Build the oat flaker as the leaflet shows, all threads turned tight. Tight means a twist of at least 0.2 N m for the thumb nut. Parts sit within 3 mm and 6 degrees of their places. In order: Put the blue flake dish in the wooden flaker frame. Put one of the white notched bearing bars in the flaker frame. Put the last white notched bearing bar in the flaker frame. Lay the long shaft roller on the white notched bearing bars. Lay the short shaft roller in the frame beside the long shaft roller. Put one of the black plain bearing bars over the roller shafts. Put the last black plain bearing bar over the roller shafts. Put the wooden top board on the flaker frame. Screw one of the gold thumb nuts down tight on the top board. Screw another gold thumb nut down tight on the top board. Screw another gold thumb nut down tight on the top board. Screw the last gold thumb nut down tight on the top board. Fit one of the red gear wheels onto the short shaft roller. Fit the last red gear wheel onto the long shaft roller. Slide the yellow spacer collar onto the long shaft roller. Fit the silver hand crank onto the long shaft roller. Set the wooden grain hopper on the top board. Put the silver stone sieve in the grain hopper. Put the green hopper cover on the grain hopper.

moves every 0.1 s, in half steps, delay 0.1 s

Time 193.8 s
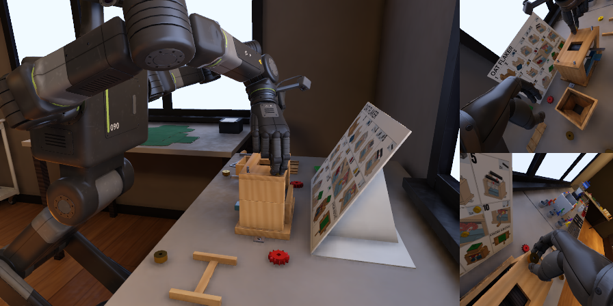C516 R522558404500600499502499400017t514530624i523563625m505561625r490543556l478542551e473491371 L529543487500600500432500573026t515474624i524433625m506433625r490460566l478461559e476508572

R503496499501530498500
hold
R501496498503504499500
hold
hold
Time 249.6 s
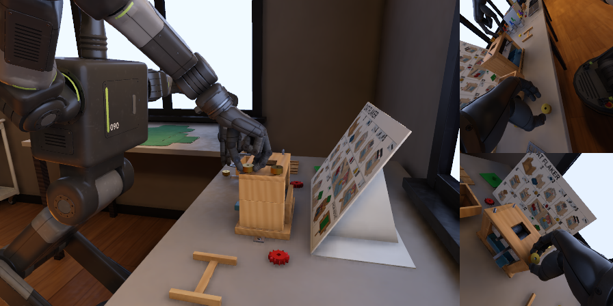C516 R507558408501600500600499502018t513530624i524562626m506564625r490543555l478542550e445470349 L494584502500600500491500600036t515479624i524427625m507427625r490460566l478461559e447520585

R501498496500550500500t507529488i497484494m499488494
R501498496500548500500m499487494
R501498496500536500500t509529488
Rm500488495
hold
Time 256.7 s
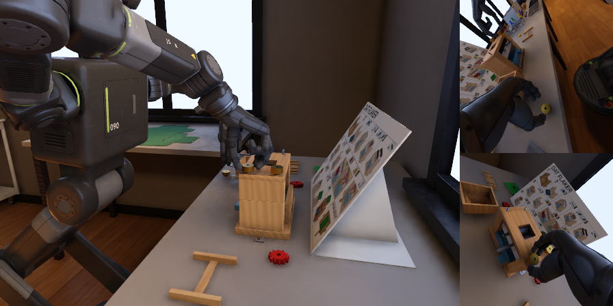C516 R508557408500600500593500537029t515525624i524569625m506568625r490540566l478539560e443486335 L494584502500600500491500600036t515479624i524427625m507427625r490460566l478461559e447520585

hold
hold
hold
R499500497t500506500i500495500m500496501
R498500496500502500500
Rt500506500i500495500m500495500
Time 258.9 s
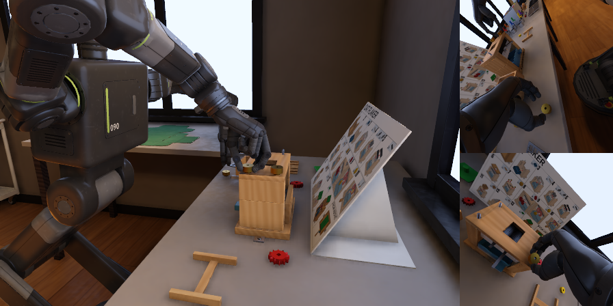C516 R507558408500600500598500479016t508532624i525561625m507564625r491541557l479540552e452481346 L494584502500600500491500600036t515479624i524427625m507427625r490460566l478461559e447520585

R499496497500534500500
R499498497500518500500t520531487m498484493r499501499l500501499
R501498498500508500500
Rt521531486i495485494m499487494r500502499
hold
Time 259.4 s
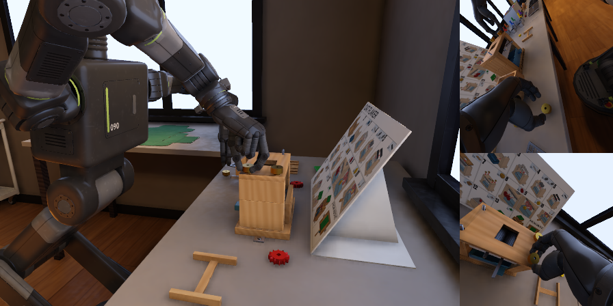C516 R507558408500600500592500461014t507532623i526561625m505561624r490542556l478541551e454479350 L494584502500600500491500600036t515479624i524427625m507427625r490460566l478461559e447520585

Rt514525491i497488496m500491496r500501500
Rt506509499i499495499m500497499r500499500
Rt500499500i501500500m500501500
Ri500501500
Rt501499500i500502500m500502500
R498498499t502498500i500503500m500502500
Rt503494500i500506500m500506500r500499502l500499501
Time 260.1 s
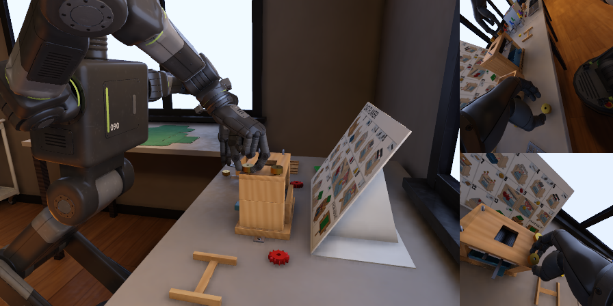C516 R508558408500600500592500461020t506529624i526564625m505563625r490542556l478542551e455479350 L494584502500600500491500600036t515479624i524427625m507427625r490460566l478461559e447520585

Rt507488500i499511500m500511500r500499504l500499503
Rt507490500i499508500m501509500r500499507
Rt505495501i498505500r500499506l501499506
Rt503500501l501500504
Rr500500502l500500503
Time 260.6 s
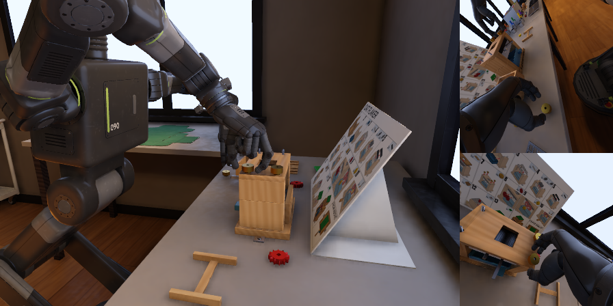C516 R508557408500600500592500461041t513518624i524574625m506574625r490540563l478540556e455479350 L494584502500600500491500600036t515479624i524427625m507427625r490460566l478461559e447520585

R498496499t501501500r500500502l500500502 L498500499
R498484499r500500502 L500508500
R498470499r500500502 L501518498
R498464499 L499526497
R498466499l500499501 L498532499
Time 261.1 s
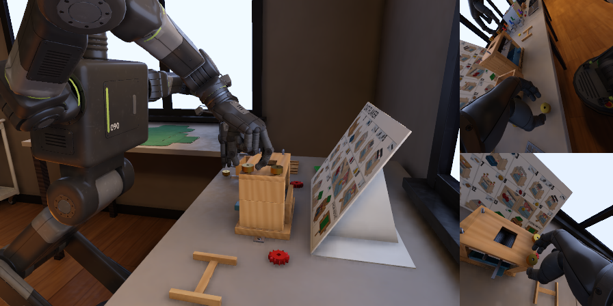C516 R507553408500600500592500461040t515519624i524574625m506574625r490540566l478540559e453477350 L494586502500600500491500600036t515479624i524427625m507427625r490460566l478461559e448520585

R499478497 L500532500
L500530500
R498498499l501500500 L499522497
L499516497
hold
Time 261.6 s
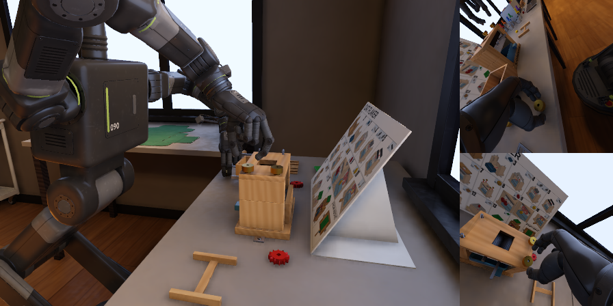C516 R507550408500600500592500461040t515519624i524574625m506574625r490540566l479539559e452476349 L494594502500600500491500600036t515479624i524427625m507427625r490460566l478461559e451520584

hold
hold
Lt500495500i500505500m500505500
hold
Li500505500m500505500
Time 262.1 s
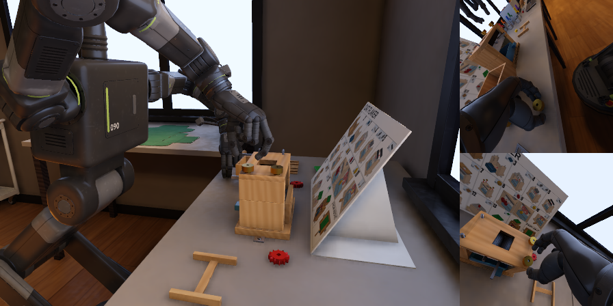C516 R507550408500600500592500461040t515519624i524574625m506574625r490540566l479539559e452476349 L494595502500600500491500600030t515476624i524431625m507431625r490460566l478461559e451520584

Lt500496500i500505500m500505500
Li500505500m500505500
Lt500497500i500506500m500505500
Lt500499500i500506500m500506500
Lt500497499i499502499m500502499
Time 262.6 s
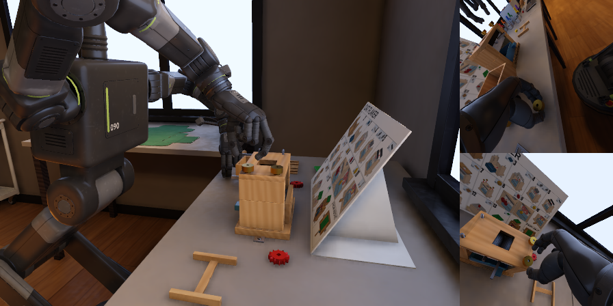C516 R507550408500600500592500461040t515519624i524574625m506574625r490540566l479539559e452476349 L494595502500600500491500600021t515473624i524437626m507437626r490460566l478461559e451520584

Lt501489497i499503498m500503498r500499498l501500498
L498500499t502482495i498505498m499505497r500500497
R497494491500496500500 L498494499t502482495i499507498m499507497l501500497
R493484478500490500500e473496476 L498486499i499509498m499508497r500500497
R487476452501478498500e443504446 L502468494t501485496r500500497l500500498
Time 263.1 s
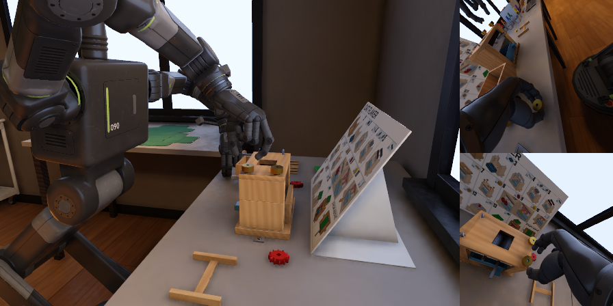C516 R507549406500600500593500464040t515519624i524574625m506574625r490540566l479539559e449476347 L494594503500600500491500600019t515471624i524437625m506437625r490460563l479461556e451520585

R479470422501462498500e407522414 L506444487r500500497l500500498
R472472396500452500500e380546395 L514422473500498500500r500500497l500499498
R468480381500450500500e367564401 L522406457500492500500
R468488381500448500500 L532400447500478500500t501484495r500499497l500499498
R470492385500448500500 L538400439500464500500
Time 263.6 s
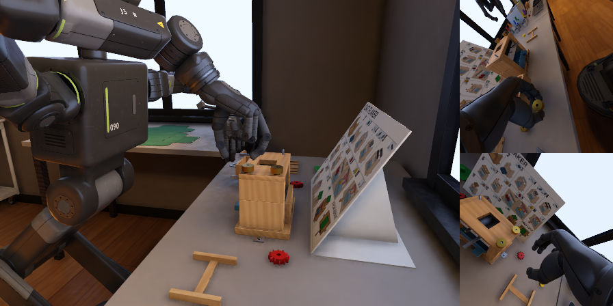C516 R501543381500600500600500502040t515519624i524574625m506574625r490540566l479539559e420488324 L499574495500600500484500599018t515471624i524438626m506437625r491460559l479460554e455519583

R476496408500454500500 L539408432502450501500
R484500438498466499500 L543418428500438500500r499499498l500499498e583466460
R491502464498476499500 L542428425500428500500e592454447
L541438424500424500500e599446430
R498500496 L539448422497420501500i498508497m500508497r500498499e602442412
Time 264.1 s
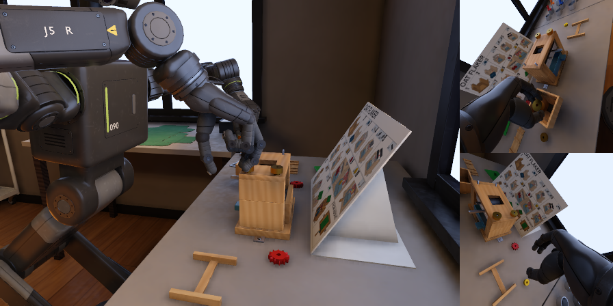C516 R497543366501600501596499529040t515519624i524574625m506574625r490540566l479539559e406500318 L510554476500600501435499576018t515471624i524438626m506437625r490459556l478459551e477509571

R500498500 L536458423498414499500
L532466425498408499500
L526472428498404499500
L521480434500404500500e567440347
L513486446500404500500e546446349
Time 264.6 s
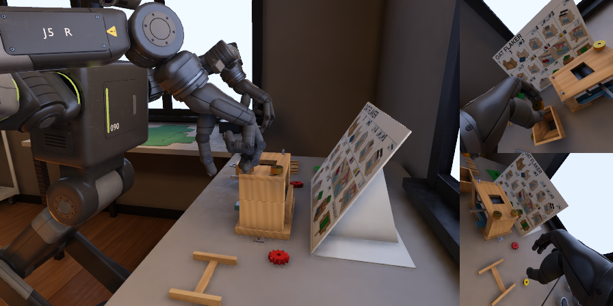C516 R497543366501600500596499529040t515519624i524574625m506574625r490540566l479539559e407500318 L518546457500600500400500506018t515471624i524437625m506437625r490457556l478459551e500494538

L507490454500404500500e521436361
L502496465500406500500e495424370
L498494472501404498500e473410374
L495502479501408498500e464424387
L493510483498414499500e474460404
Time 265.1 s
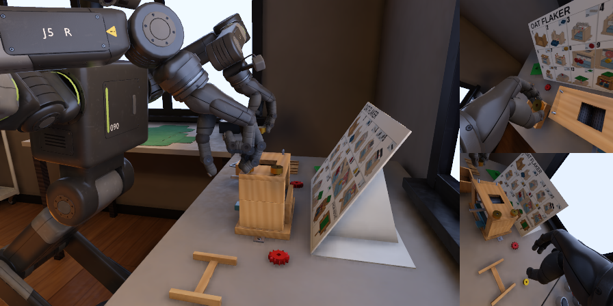C516 R497543365501600500596499529040t515519624i524574625m506574625r490540566l479539559e406500318 L519545448500600501429500429018t515471624i524437625m506437625r490457556l478459551e499475505

L493522485498432499500e493498429
L494530491500452500500e506518453
L497530498500474500500
L497520501t501487496i499507498m500507497
L497508501t501489497i499506498m500505498
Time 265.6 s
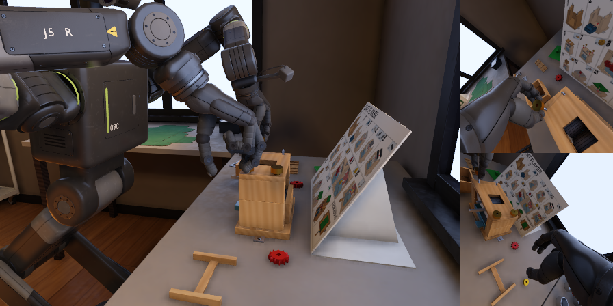C516 R497543366500600500596499529040t515519624i524574625m506574625r490540566l479539559e407499318 L518552445500600500461500408019t514471624i524437625m506437625r490457556l478459551e499477494

hold
hold
hold
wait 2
R499498504 L499498504
R498496506 L500498507
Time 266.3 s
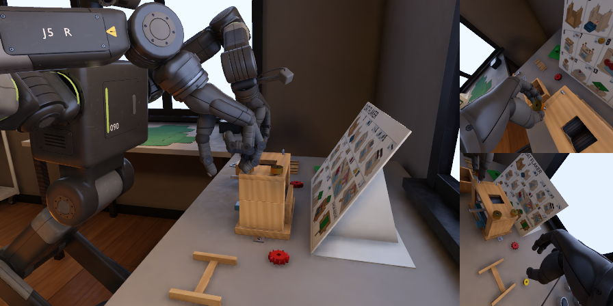C516 R497543366501600500596499529040t515519624i524574625m506574625r490540566l479539559e407499318 L518552445500600500461500408019t514471624i524437625m506437625r490457556l478459551e499477494

hold
hold
hold
L499502502
L497508501499500502500
L496516502
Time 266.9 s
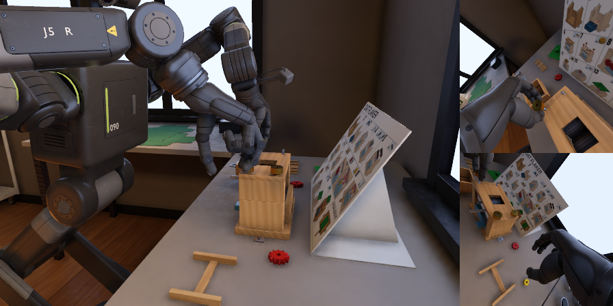C516 R497543366501600500596499529040t515519624i524574625m506574625r490540566l479539559e407499318 L518553445500600500461500408019t514471624i524437625m506437625r490457556l478459551e500478494

L498518503
L499516502
L499512502
hold
hold
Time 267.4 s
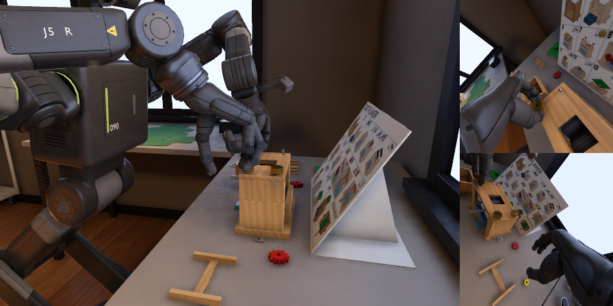C516 R497543366501600500596499529040t515519624i524574625m506574625r490540566l479539559e407499318 L518557445500600500461500408019t514472624i524438625m506437625r490457556l478459551e501480494

L501500503t501487497m500506498
Lt501489497i499505499m500505498
Lt501488497
L498500503500512500500t502485496i499506499m500507498
L499500502500536500500t502483495i499507498m500507497
L501500503500566500500e496484531
L501500503500592500500
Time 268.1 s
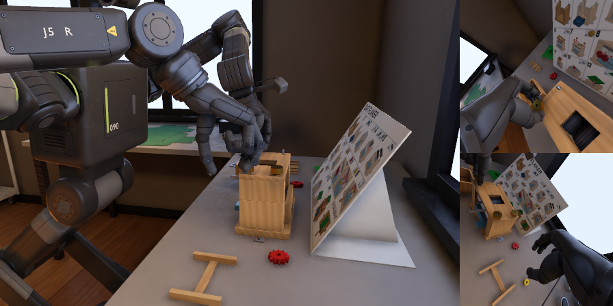C516 R497543366501600501596499529040t515519624i524574625m506574625r490540566l479539559e407499318 L518557445499600500440500420018t514472624i523438625m506437625r490457556l478459551e500478497

L498500503498610499500
L498500503498618499500e498496594
L498500503499618502500
L499500502500616500500e493516612
L499500502500616500500
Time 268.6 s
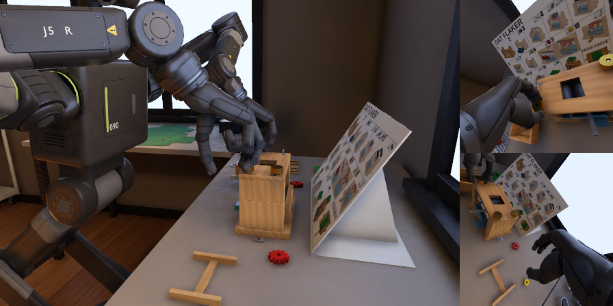C516 R497543366501600500596499529040t515519624i524574625m506574625r490540566l479539559e407499318 L518557445499600500400499508019t515472624i524438625m506438625r490457556l478459551e499478521

R499498502 L498500503498616499500e483532610
L498502503497604501500e480522586
L498500503499590502500
L498500503499578502500
L498502503499572502500
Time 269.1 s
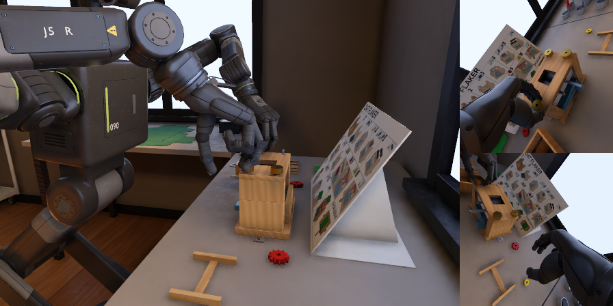C516 R497543366501600501596499529040t515519624i524574625m506574625r490540566l479539559e407499318 L518557445500600501442499581018t515471624i524437625m506437625r490457556l478459551e495484540

L499500502497570501500e511558527
L499500502497570501500e520584524
Re500500500 L499500502499572502500e525596513
L498500503500580500500
L498500503500588500500
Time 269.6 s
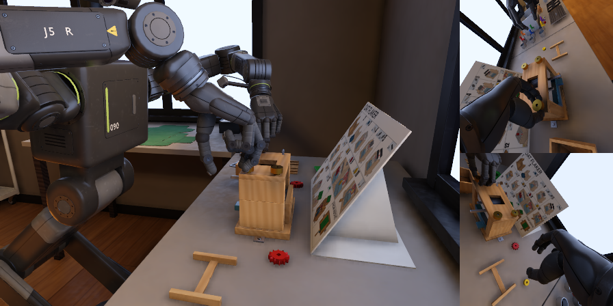C516 R497543366501600500596499529040t515519624i524574625m506574625r490540566l479539559e407499318 L518557445501600500503500600018t515471624i524437625m506437625r490457556l478459551e500502544

L499500502501594503500
L499502502501606503500
L498500503499614502500e535526415
L498500503500618500500
L498500503502618501500e526510392
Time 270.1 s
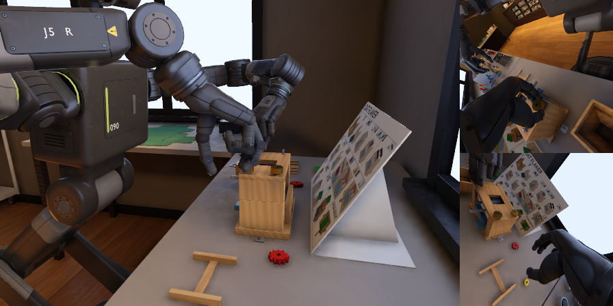C516 R497543366500600500596499529040t515519624i524574625m506574625r490540566l479539559e407499318 L518557445501600499583500556018t515470624i524437625m506436625r490457556l478459551e508511526

L498500503502618501500t500485495i499509497
L498500503502620501500e510494395
L499500502503618499500e498462404
L499500502501616498500e488426412
L499500502501616498500e484432425
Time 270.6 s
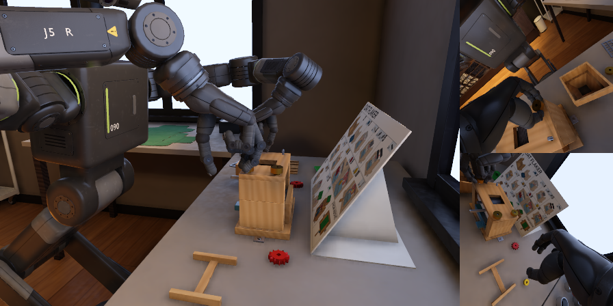C516 R497543366501600500596499529040t515519624i524574625m506574625r490540566l479539559e407499318 L518557445500600499591500458018t514471623i524438625m506437625r490457556l478459551e510505502

L499500504503610499500e484450443
L501500503502592501500t502486497i499506499m500507498e487468462
L501498503502564501500t502484496i499507498m500508498
L498498503500532500500
L498500503m499508497
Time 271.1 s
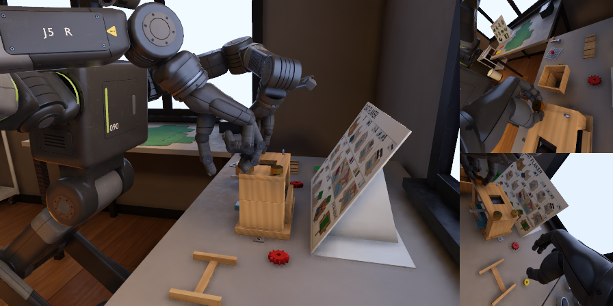C516 R497543366501600500596499529040t515519624i524574625m506574625r490540566l479539559e407499318 L518557445499600500543500410018t514471624i524438625m507437625r490457556l478459551e508497493

hold
hold
L499494502500492500500t501490497i499504499m500504498
L499488502500482500500t500498500i500501500m500501500e497490498
L499490502500460500500t500501500i500499500m500499500e499496502
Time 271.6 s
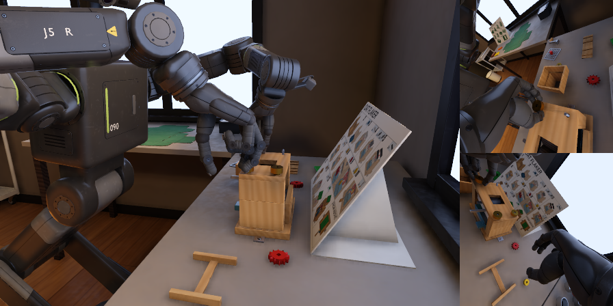C516 R497543366500600500596499529040t515519624i524574625m506574625r490540566l479539559e407499318 L518557445499600500547500412019t513472624i524438625m506436626r490457556l478459551e507496493

L497490501501436498500t501502500i500499500m500499500e502504511
L497496501500410500500t501502500i500498500m500499499e506512526
L499498502500392500500t500503500i500498500m500498500
L499498504500384500500i500497500m500497500e505502567
R499498504499500502500 L499500504500384500500i500498499
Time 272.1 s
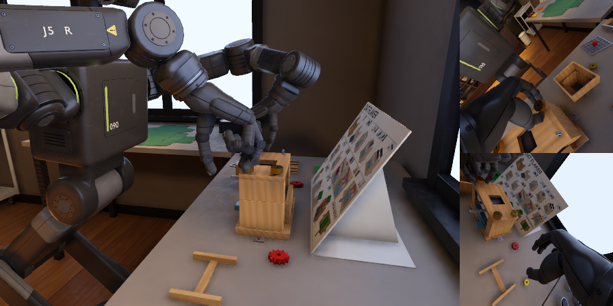C516 R497543366500600501596499529040t515519624i524574625m506574625r490540566l479539559e407499318 L518556445500600500596500473026t514475624i525435625m506433626r490457556l478459551e509498502

R498496503 L499498504500382500500i500497500m500498500r500501502l500501501
R499496502 L498496503498382499500t501500500i499498500r500503503l501503503
L498496503498382499500r500502506l501502505
L496496502498382499500r500501504e470482603
L498498503500384500500r500500503l500500503
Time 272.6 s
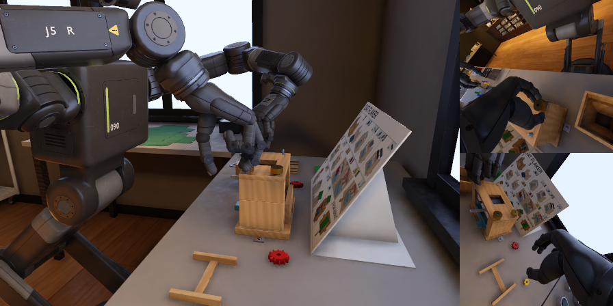C516 R497543366500600500596500529040t515519624i524574625m506574625r490540566l479539559e407499318 L518556445500600501571500571029t514475624i524432625m506431626r490459561l479461555e505496528

L498498503500384500500r500500502e454448577
L496498502498390499500r500500502l500500502
L494498501499398497500r500500502e447404517
L496498499498418499500r500500502l500500502
L497496501498442499500r500500502e457408463
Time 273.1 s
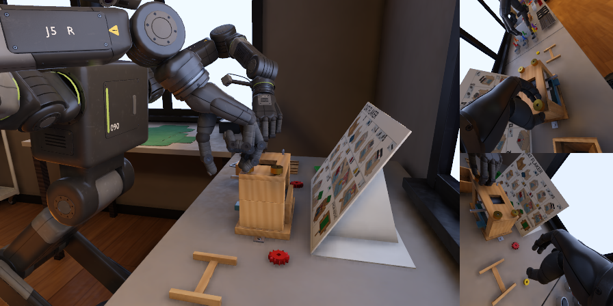C516 R497543366500600500596500529040t515519624i524574625m506574625r490540566l479539559e407499318 L518556446500600500487500599029t515475624i524432625m506431626r490459564l478461558e493478537

L499498502500456500500r500500502l500500502
L501498503500462500500e462428449
L499498502500462500500e473452462
L498498503500462500500e483472476
L499496502500462500500e489480480
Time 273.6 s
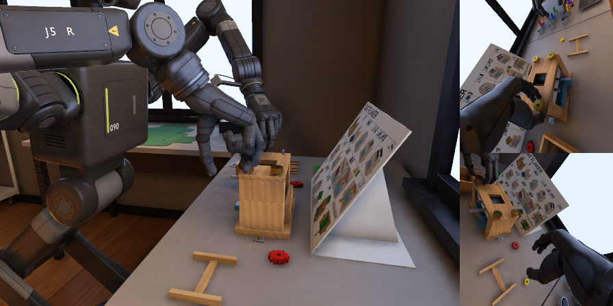C516 R497543366500600500596500529040t515519624i524574625m506574625r490540566l479539559e407499318 L518556446500600500453500588029t515475624i524432625m506431626r490459566l478461560e485463527

L499498502500456500500e494488484
L497498501500452500500e506504495
L500498500500450500500e518522505
L502498501498448499500e527530507
L501498503500436500500e524520483
